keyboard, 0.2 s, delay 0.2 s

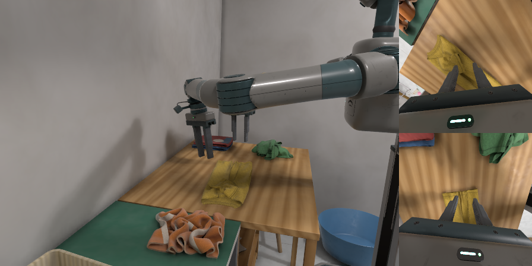R 196 362 1361, 4 100 -1, 88 -4 -47, 45. L 29 362 1112, 17 98 -5, -59 14 79, 45. Base. Camera 1254, 0 24 97, 100 -1 0

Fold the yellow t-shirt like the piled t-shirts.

R> d15 f1 w3 e7 j3 L> d1 w21 e5 j1
